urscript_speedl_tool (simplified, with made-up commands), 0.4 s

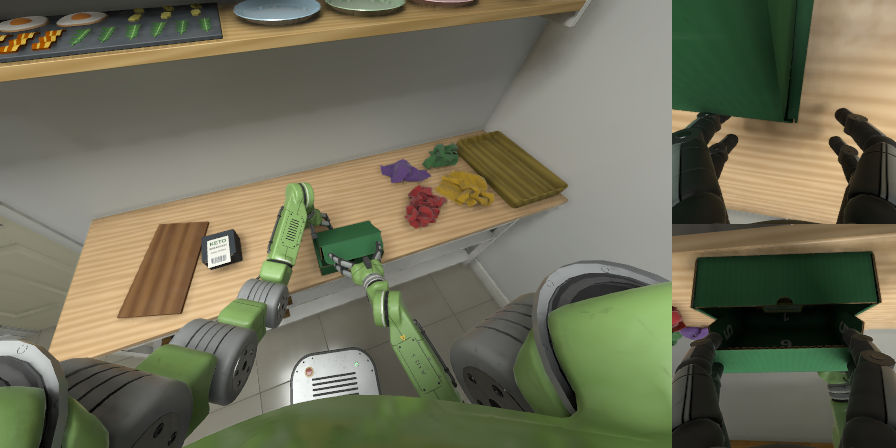R 66 670 339, -23 52 82, -96 0 -27, 126, tips 18 -75 146, 18 72 147, -18 82 143, -18 -81 144. L -88 748 481, 8 99 15, -95 12 -30, 111, tips 18 63 147, 18 -64 146, -18 -63 147, -18 63 147. Base. Camera 1665, 0 82 57, 100 0 0

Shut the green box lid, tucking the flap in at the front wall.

right: speedl(in_tool([-0.036, -0.004, -0.050, -0.09, -0.13, 0.09]), a=5)
right: rq_move(4)
right: set_thumb([0.000, 0.000, 0.000])
right: set_index([0.000, 0.004, -0.001])
right: set_middle([0.000, -0.015, 0.002])
right: set_ring([0.000, 0.015, 0.005])
left: speedl(in_tool([-0.002, -0.001, 0.001, 0.00, 0.00, 0.00]), a=5)
left: rq_move(9)
left: set_thumb([0.000, 0.000, 0.000])
left: set_index([0.000, 0.000, 0.000])
left: set_middle([0.000, 0.000, 0.000])
left: set_ring([0.000, 0.000, 0.000])
set_base([0.000, 0.000, 0.000])
